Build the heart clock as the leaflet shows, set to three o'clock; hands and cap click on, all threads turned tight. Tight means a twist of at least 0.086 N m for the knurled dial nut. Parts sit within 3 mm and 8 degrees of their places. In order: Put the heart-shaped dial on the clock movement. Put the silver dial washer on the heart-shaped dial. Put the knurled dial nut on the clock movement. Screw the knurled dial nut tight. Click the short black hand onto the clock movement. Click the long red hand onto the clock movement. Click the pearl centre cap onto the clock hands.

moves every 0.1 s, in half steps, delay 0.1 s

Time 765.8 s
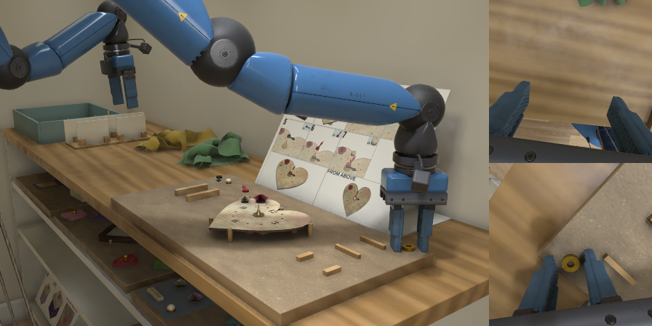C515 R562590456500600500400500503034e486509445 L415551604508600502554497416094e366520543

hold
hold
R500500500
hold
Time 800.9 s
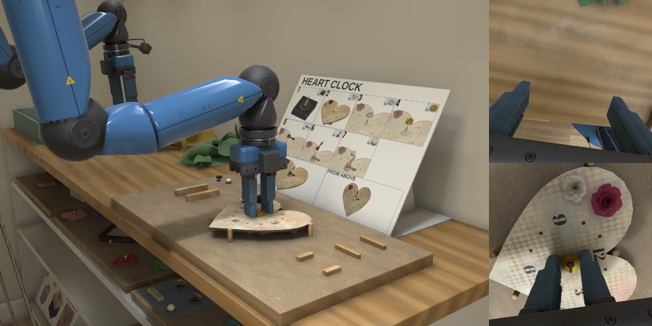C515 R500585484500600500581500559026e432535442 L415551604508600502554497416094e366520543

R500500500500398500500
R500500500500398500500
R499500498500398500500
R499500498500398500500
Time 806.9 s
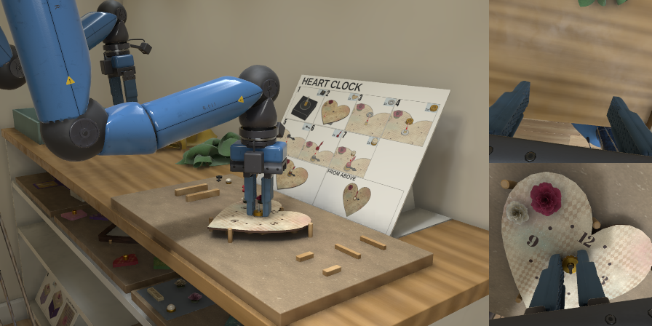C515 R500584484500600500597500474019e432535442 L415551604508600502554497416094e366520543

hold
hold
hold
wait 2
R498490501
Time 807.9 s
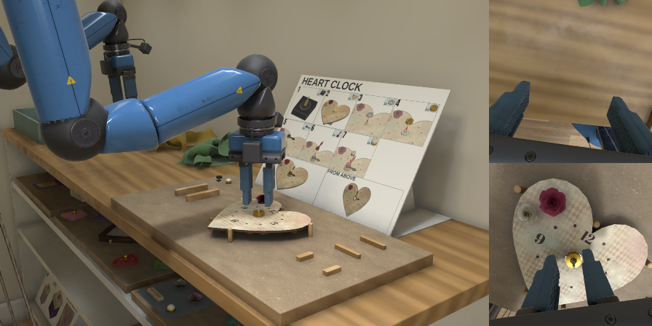C515 R500579486502600502597499474030e433535443 L415551604508600502554497416094e366520543

R475476584522492482500
R471486601526492480500
R469492609524490481500
R469496613519490484500
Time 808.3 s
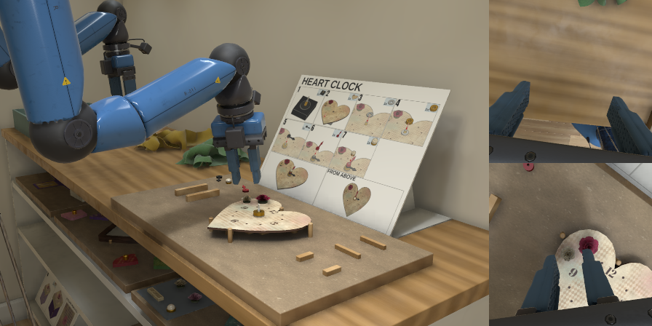C515 R494574505515597519597489479030e429536442 L415551604508600502554497416094e366520543

R469498613512490488500
R469498613502490496500
R470500615496490500500
R470506615488490507500
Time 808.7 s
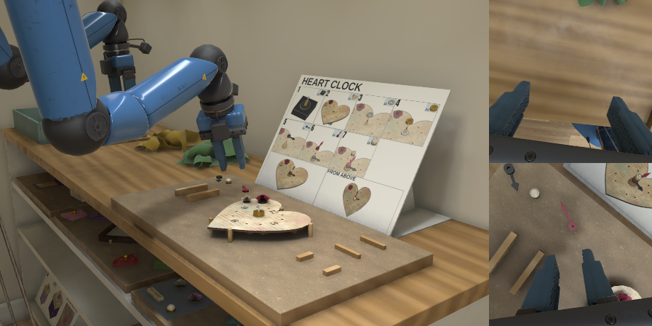C515 R487573530519595525598484486030e431535449 L415551604508600502554497416094e366520543

R470510611481490511500
R473518600479492515500
R476528589478494518500
R481532574480494517500
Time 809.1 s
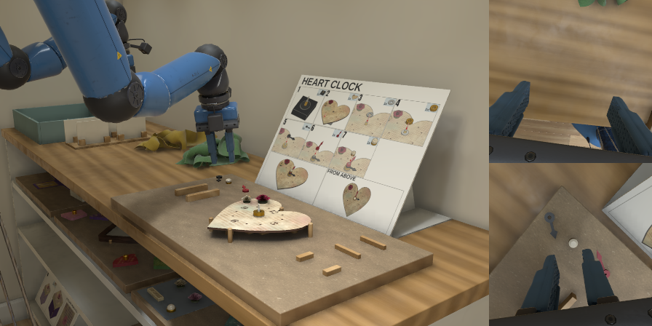C515 R481577554509599511599492494030e440527472 L415551604508600502554497416094e366520543

R485532558484494512500
R489528537489496509500
R494518517
R498508504
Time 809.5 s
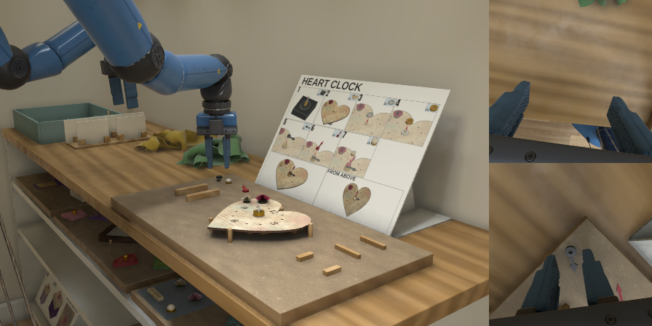C515 R478584565500600500600500498030e446512492 L415551604508600502554497416094e366520543

R499502498500500500500
hold
hold
R500502500
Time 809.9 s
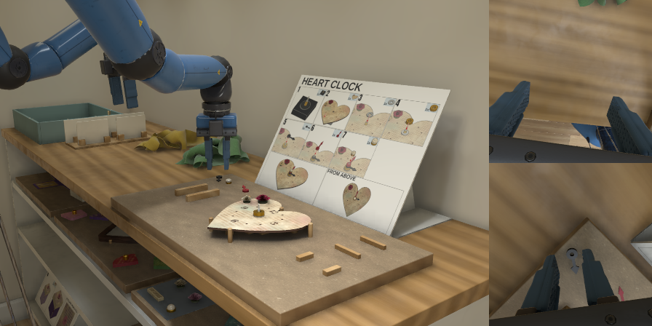C515 R478585565500600500600500498030e446511493 L415551604508600502554497416094e366520543

R503508501
R503514501
R502518499
R502518499
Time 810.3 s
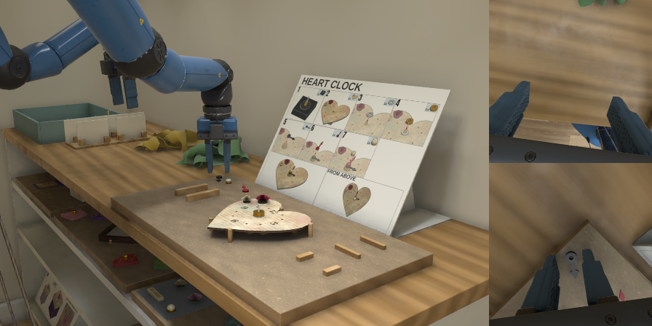C515 R478587565500600500600500498030e447510494 L415551604508600502554497416094e366520543

R503514501
R500510500
R500506500
R500504500501500502500
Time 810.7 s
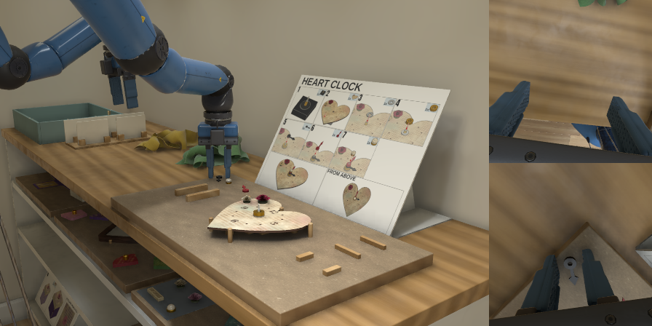C515 R479590565500600500600500498030e448509495 L415551604508600502554497416094e366520543

hold
hold
R499500498500500500470
hold
hold
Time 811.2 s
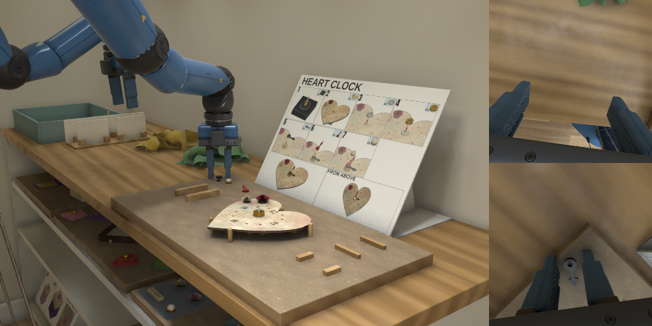C515 R479590566499600500600501498030e448509495 L415551604508600502554497416094e366520543

hold
hold
hold
R500500500
hold
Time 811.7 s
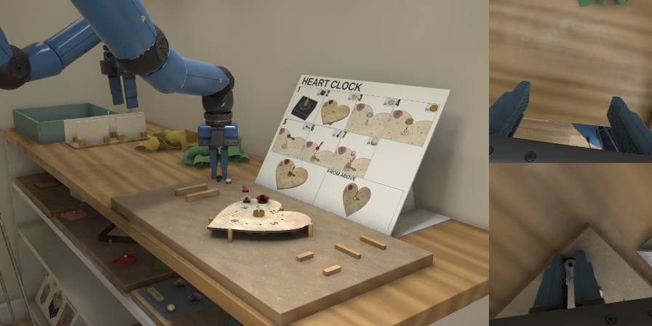C515 R479590565499600500600501498014e448509495 L415551604508600502554497416094e366520543

hold
R501490497502500499500
R502478492503498498500
R506468475506498494500
R510460462511496491500
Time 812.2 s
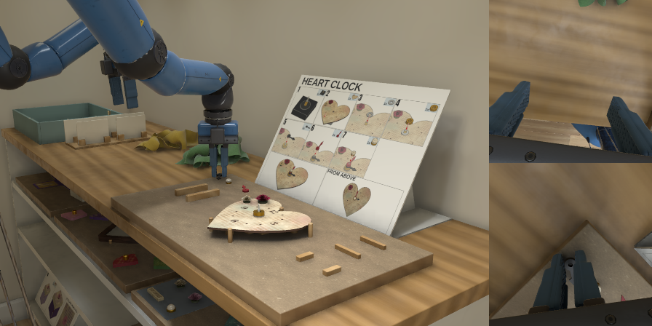C515 R479588565500600501600500499014e447512493 L415551604508600502554497416094e366520543

R512458453513496490500
R516458437515496486500
R520460421518494483500
R524466407519492482500
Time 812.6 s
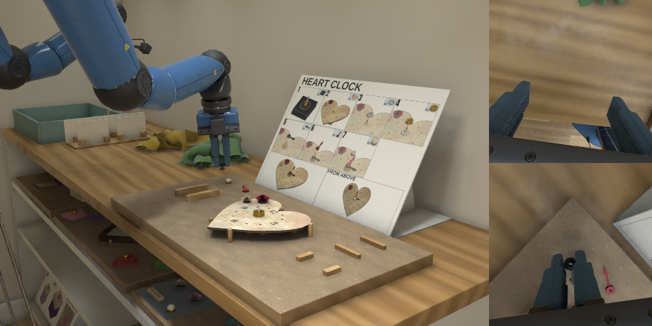C515 R481580557507599510600493501014e441524476 L415551604508600502554497416094e366520543

R527476396518492483500
R530486389512492486500
R531494387507490491500
R531500387498490497500
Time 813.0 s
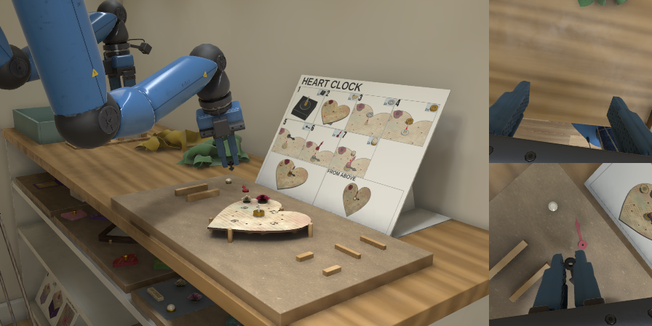C515 R487573532519595525598479505014e432534452 L415551604508600502554497416094e366520543

R531504387488492503500
R532506388482492508500
R530508389476490514500
R529508395473490518500
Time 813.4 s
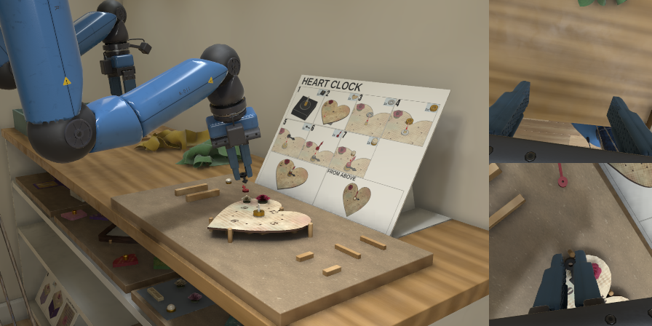C515 R494574507516596521597481513014e428536442 L415551604508600502554497416094e366520543

R525508409473492518500
R519510431479494515500
R513514455484496509500
R508514474490498506500
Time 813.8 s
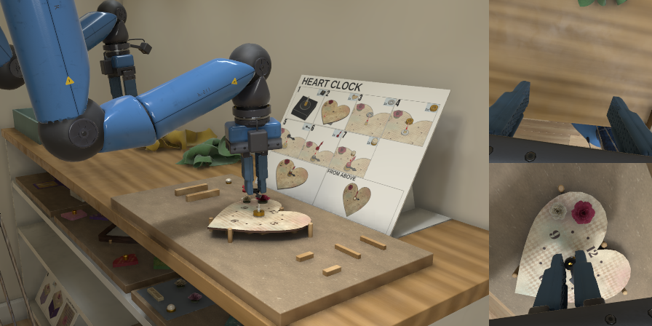C515 R499576487503600505598497522014e432535443 L415551604508600502554497416094e366520543

R503510489
R501508497
hold
R500502500
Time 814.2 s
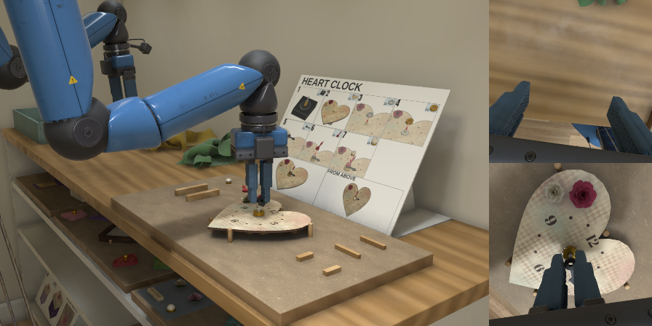C515 R500578484500600500597500523014e433535443 L415551604508600502554497416094e366520543

hold
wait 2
R498500501
R498502501
R500506500
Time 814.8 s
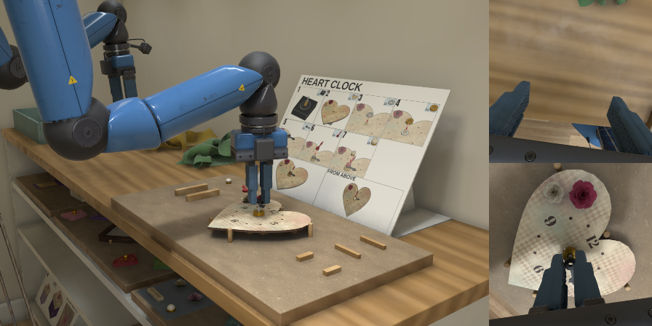C515 R500579484500600500597500523014e433535443 L415551604508600502554497416094e366520543

R500508500
R500510500
R500510500
R500506500
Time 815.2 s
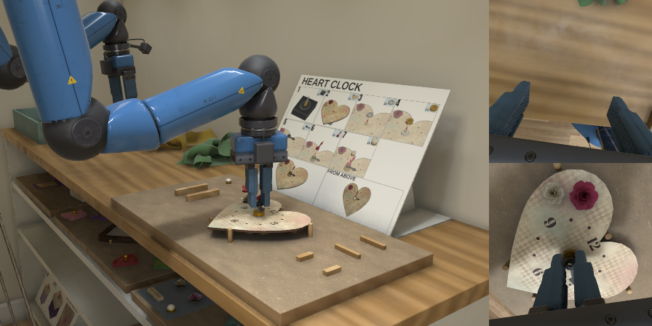C515 R500581484500600500597500523014e433535443 L415551604508600502554497416094e366520543

R499504498
R499502498500488500500
R500502500500476500500
R500502500500470500500
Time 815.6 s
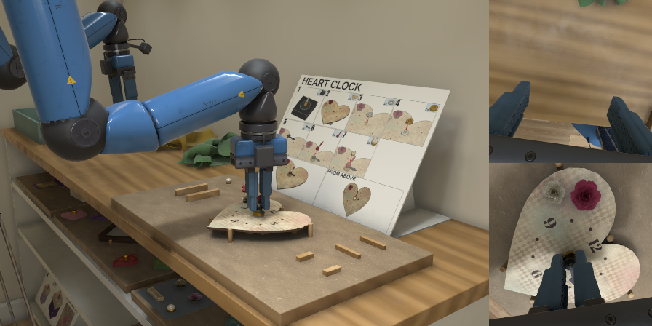C515 R500582484500600500596500526014e433535443 L415551604508600502554497416094e366520543

R500502500500470500500
R500502500500472500500
R500502500500474500500
R500500500500482500500
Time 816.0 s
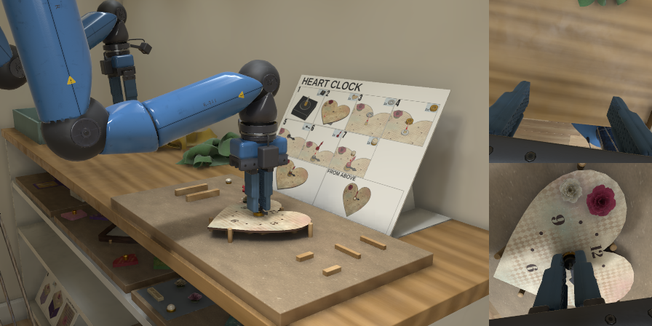C515 R500582484500600500589500545014e433535443 L415551604508600502554497416094e366520543

hold
hold
R500504500
R500508500
R500512500
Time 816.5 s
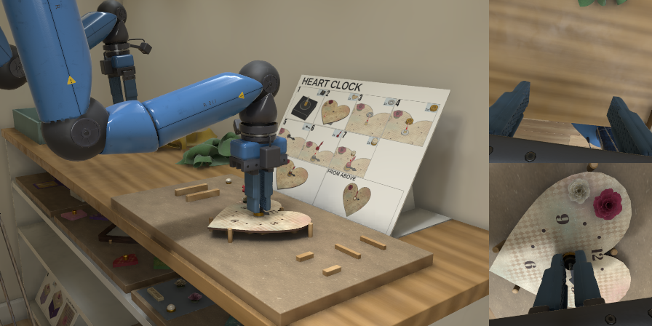C515 R500583484500600500584500554014e433535443 L415551604508600502554497416094e366520543

R500516500
R499518498
R499520498
hold
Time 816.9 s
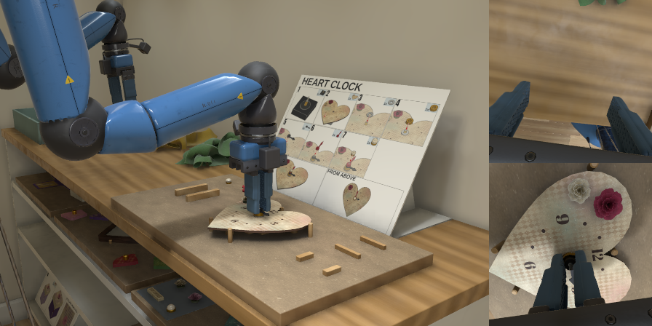C515 R500583484501600500584499554014e433535443 L415551604508600502554497416094e366520543

hold
R500512500
R500506500
R500500500
R498496501
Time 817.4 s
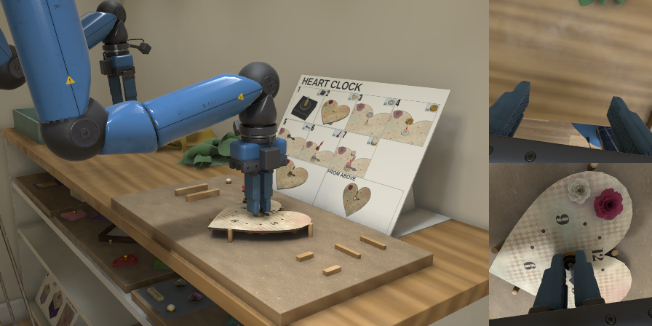C515 R500583484500600500584500554014e433535443 L415551604508600502554497416094e366520543

hold
R500494500
hold
hold
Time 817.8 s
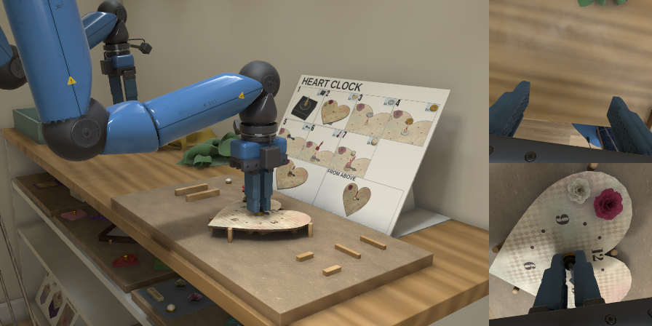C515 R500582484500600500584500554014e433535443 L415551604508600502554497416094e366520543

hold
R500502500
R500504500500500500514
hold
hold
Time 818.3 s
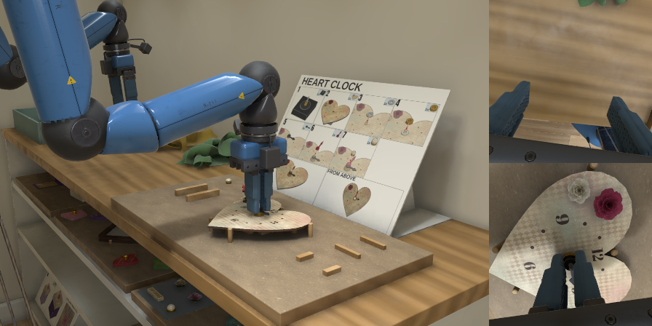C515 R500583484500600500584500554014e433535443 L415551604508600502554497416094e366520543

R500500500
hold
hold
hold
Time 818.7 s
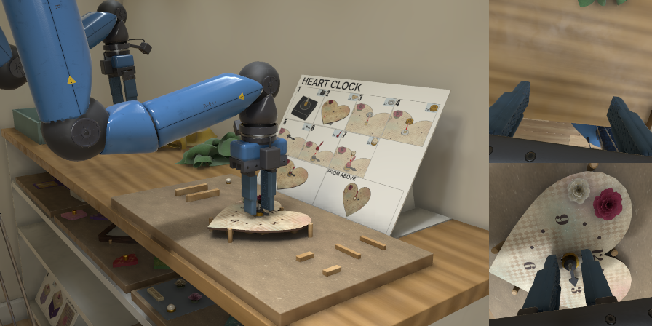C515 R500583484500600500584500554028e433535443 L415551604508600502554497416094e366520543

hold
R498490501502498499500
R499478505502492499500
R497468518504474495500
R496464533507452489500
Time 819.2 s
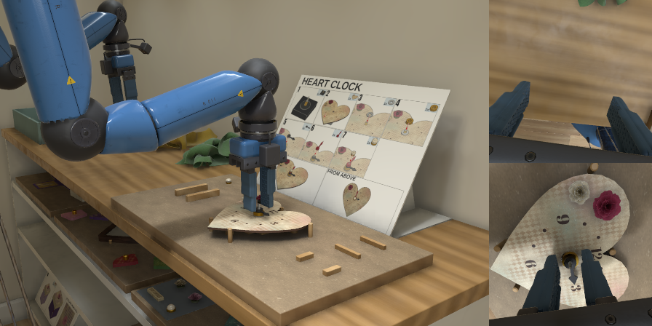C515 R500581485500600501583499556028e433535443 L415551604508600502554497416094e366520543

R495472547509432483500
R492482558508416479500
R492492561505410476500
R493496562500410477500
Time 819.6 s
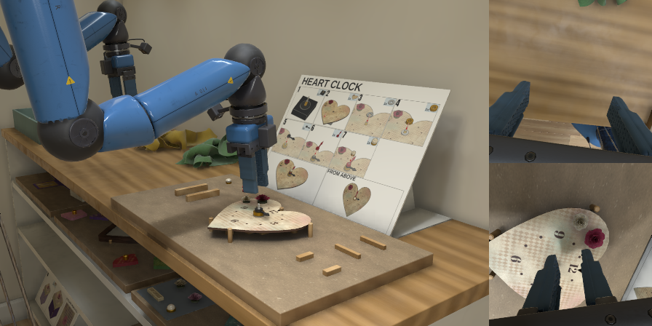C515 R499575493508599508553489584028e431535443 L415551604508600502554497416094e366520543

R494498564497408479500
R494498564492408482500
R494498564488410484500
R494500564484410489500
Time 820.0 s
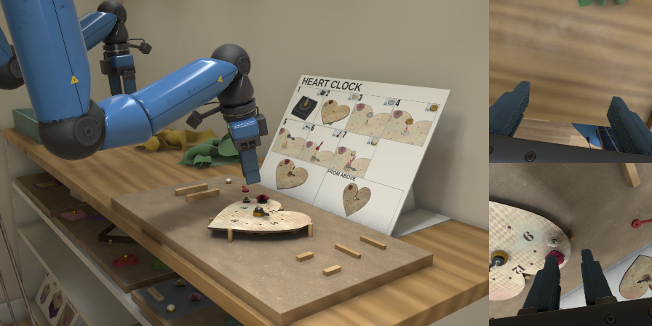C515 R497574509517597516475488596028e431535445 L415551604508600502554497416094e366520543

R491502563482410492500
R491502563479410496500
R493504562477408500500
R494508561477410504500
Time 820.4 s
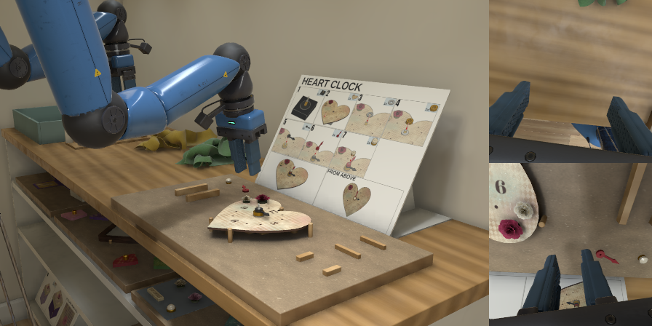C515 R496575523513598513418503558028e438533455 L415551604508600502554497416094e366520543

R494520552480422509500
R495530542486436511500
R497532530491456508500
R499530517496474505500
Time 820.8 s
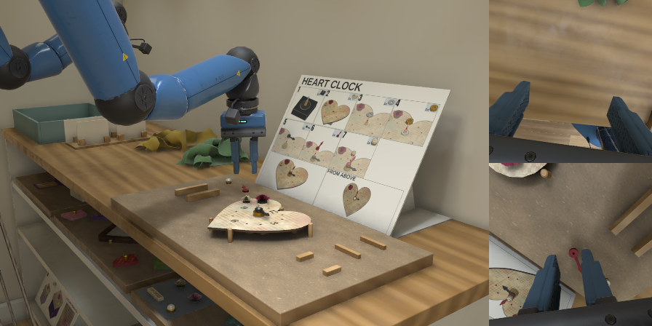C515 R494579535502600502400502500028e446526469 L415551604508600502554497416094e366520543

R497524506498486501500
R498514501
R500504500
hold
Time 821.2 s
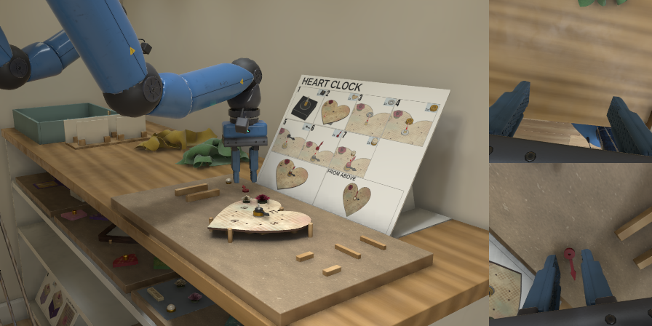C515 R494584537500600499401500487028e448524472 L415551604508600502554497416094e366520543

R500500500
hold
R500502500
R501508497
R501512497501502502500
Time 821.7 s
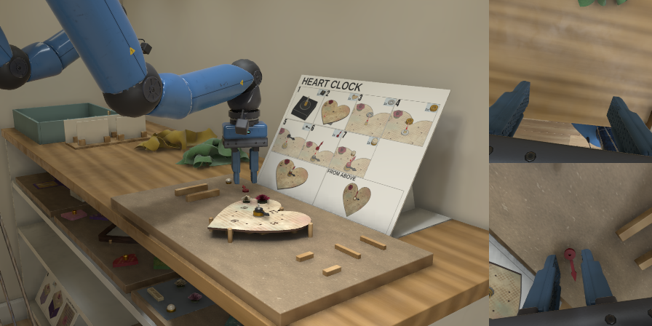C515 R494585537500600500401500487028e448524472 L415551604508600502554497416094e366520543

R501516497
R502518499
R500516500
R500510500
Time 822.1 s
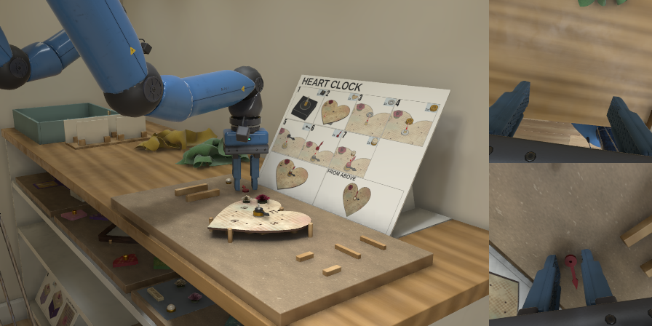C515 R495589537499600500401499488028e448524472 L415551604508600502554497416094e366520543

R500506500
hold
hold
R500500500502500499472
hold
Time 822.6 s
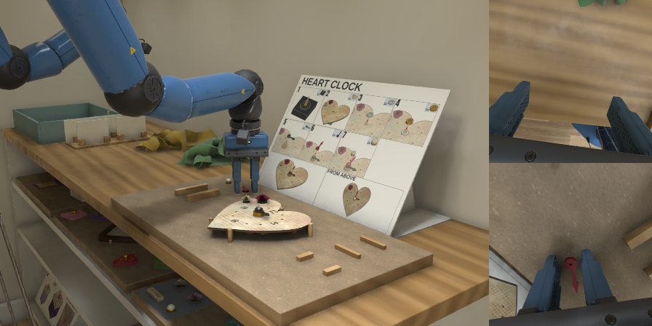C515 R495590537499600500401500488028e448524472 L415551604508600502554497416094e366520543

hold
hold
hold
hold
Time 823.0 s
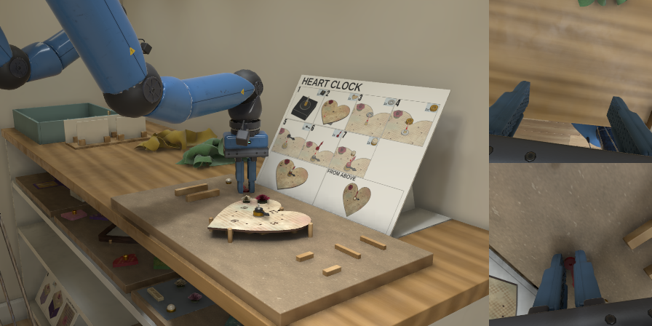C515 R495590537500600501401500488014e448524472 L415551604508600502554497416094e366520543

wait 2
R500488496500502500500
R500476488502504496500
R503458470508512490500
R505444446515522486500
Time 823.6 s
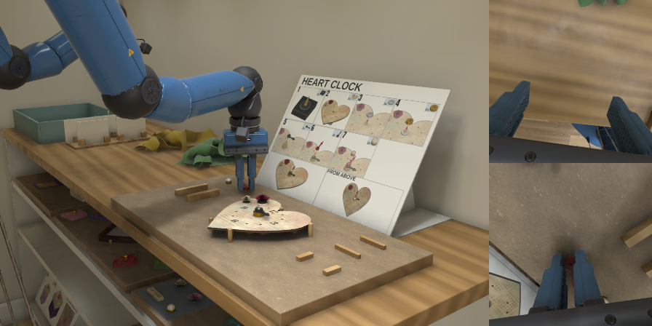C515 R495588536501600502401501490014e447525470 L415551604508600502554497416094e366520543

R508442419521532485500
R508450400521540485500
R511466393517544493500
R513484392510544501500
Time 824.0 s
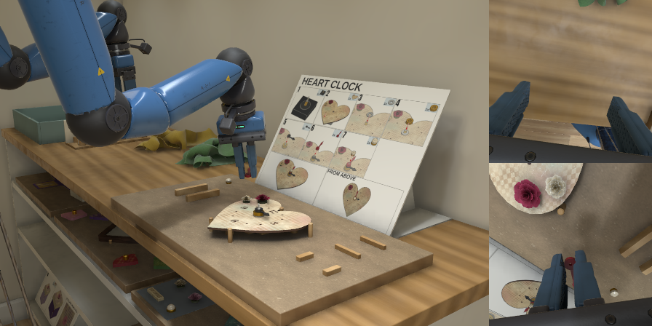C515 R496577523512598513401511509014e436534452 L415551604508600502554497416094e366520543

R512498395500542512500
R512506398491542519500
R511508408485538523500
R509510425484530521500
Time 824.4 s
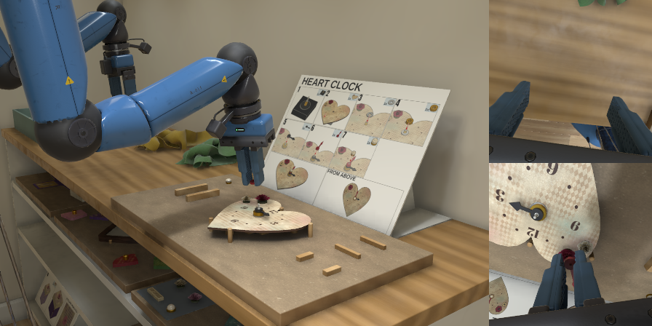C515 R499574496511599512411505545014e430536443 L415551604508600502554497416094e366520543

R506512448486522515500
R502514468489514509500
R501512486
R502508496498502501500
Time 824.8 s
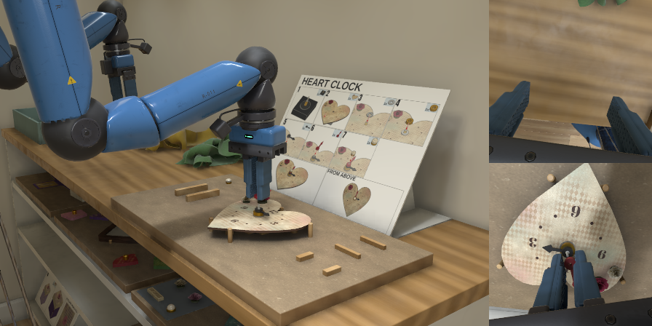C515 R500577484501600501420500560014e433535443 L415551604508600502554497416094e366520543

R500506500
R500504500
hold
hold
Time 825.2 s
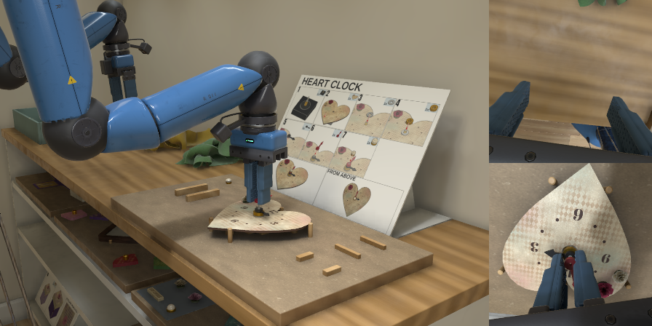C515 R500579484500600500420500560014e433535443 L415551604508600502554497416094e366520543

hold
R500500500
R500502500
hold
R499502498500502500500
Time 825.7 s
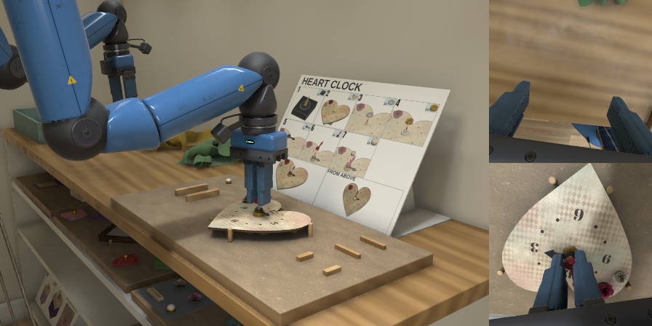C515 R500579484500600500420500560014e433535443 L415551604508600502554497416094e366520543

R499502498500512500500
R500502500500524500500
R500502500500530500500
R500502500500532500500
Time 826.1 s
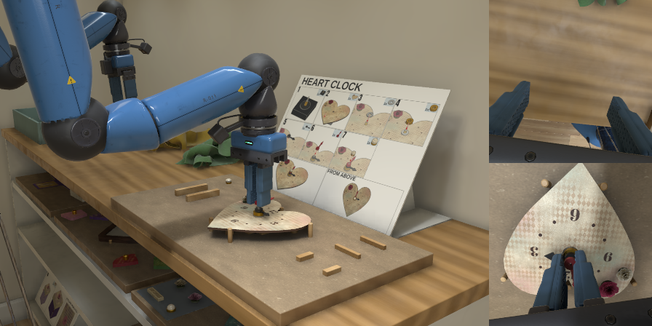C515 R500579484500600500428500570014e433535443 L415551604508600502554497416094e366520543

R500502500500532500500
R500504500500530500500
R500502500500518500500
R500500500
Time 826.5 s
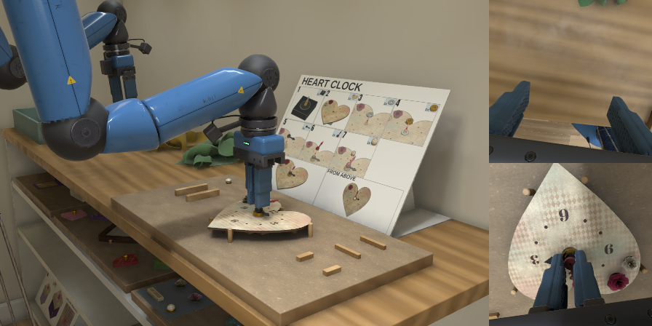C515 R500580484500600500445500583014e433535443 L415551604508600502554497416094e366520543

hold
hold
R500502500
R500506500
R500510500
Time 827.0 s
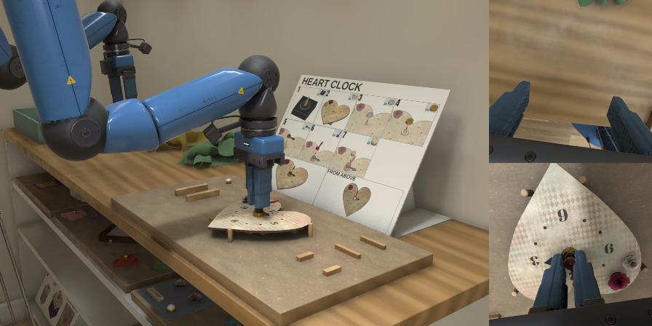C515 R500580484500600500447500584014e433535443 L415551604508600502554497416094e366520543

R499512498
R499512498
R499516498
R499518498
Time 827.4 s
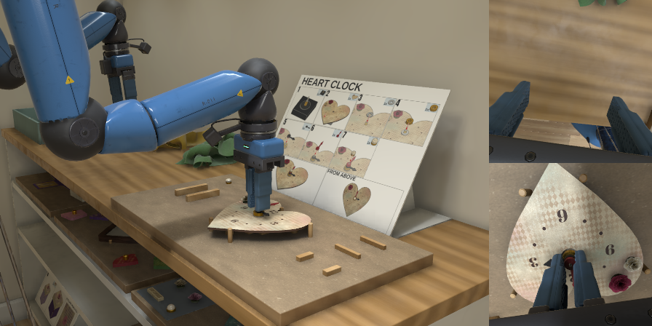C515 R500582484501600500447500584014e433535443 L415551604508600502554497416094e366520543

R499518498
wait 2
R499512498
R499504498
R499500498
